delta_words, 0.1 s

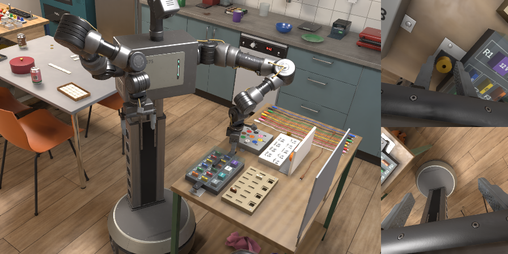R -160 875 1294, 0 100 0, -91 0 -42, 110. L 280 1136 1542, 0 100 0, -23 0 -97, 34. Base. Camera 1169, 3 55 83, 100 -6 0

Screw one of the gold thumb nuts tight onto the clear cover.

R right 0 L right 0 ccw 31 B500500500
